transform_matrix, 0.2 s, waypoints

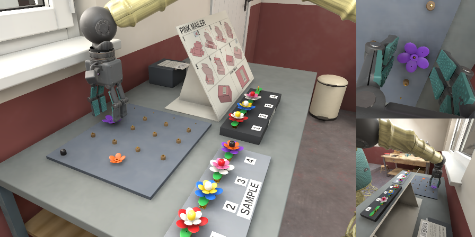R 891 -123 54, 0 1 -100, 95 -31 0, 61. Base. Camera 594 529 404, 13 -87 -48, -99 -16 1
matrix: 0.314 0.949 -0.002 0.891 0.949 -0.314 0.006 -0.123 0.006 -0.004 -1.000 0.054; gripper: 0.061
base: 0.000 0.000 0.000

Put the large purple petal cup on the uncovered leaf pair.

matrix: 0.314 0.949 -0.002 0.890 0.949 -0.314 0.006 -0.123 0.005 -0.003 -1.000 0.040
